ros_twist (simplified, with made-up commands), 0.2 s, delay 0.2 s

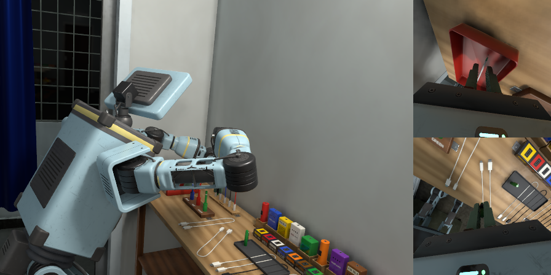R 425 -230 202, 0 0 -100, 63 -78 0, 9. L 597 243 29, -39 33 -86, -10 -94 -32, 18. Base. Camera -399 -1254 678, 58 79 -21, 82 -57 9

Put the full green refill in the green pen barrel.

right_twist: {linear: {x: 0.000, y: 0.000, z: 0.000}, angular: {x: 0.00, y: 0.00, z: 0.00}}
right_gripper: {position: 0.000}
left_twist: {linear: {x: 0.003, y: 0.003, z: 0.029}, angular: {x: -0.03, y: -0.02, z: 0.00}}
left_gripper: {position: 0.018}
cmd_vel: {linear: {x: 0.000, y: 0.000}, angular: {z: 0.00}}
